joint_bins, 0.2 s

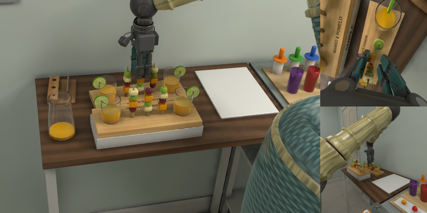R joints 128 19 50 94 -53 -67 -20, 769 -23 116, 0 0 -100, 96 -29 0, 32. Torso joints 540. Base. Camera -300 770 955, 62 -51 -59, -60 -80 7

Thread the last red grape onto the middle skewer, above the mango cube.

131 128 129 126 131 124 126 73 128 128 128 128
